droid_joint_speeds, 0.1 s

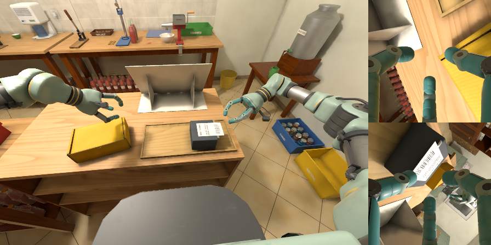R joints 78 48 -89 60 -69 110 42, 514 -252 978, -27 82 -50, -15 48 87, 37, tips 0 -27 147, 23 13 147, -23 13 147. L joints 103 60 -107 107 -102 52 -144, 571 241 1021, 46 -42 -79, -89 -13 -44, 44, tips 0 30 147, 26 -15 147, -26 -15 147. Torso joints 379. Base. Camera 106 -8 1414, 68 -6 -73, -9 -100 0

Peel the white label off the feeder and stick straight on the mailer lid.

[-0.17, -0.02, 0.06, 0.17, 0.08, -0.29, 0.15, 0.74, 0.000, 0.000, 0.000, 0.000, 0.000, 0.000, 0.000, 0.000, 0.000, 0.00, 0.00, 0.00, 0.00, 0.00, 0.00, 0.00, 0.69, 0.000, 0.000, 0.000, 0.000, 0.000, 0.000, 0.000, 0.000, 0.000, 0.000, 0.000, 0.000, 0.00]
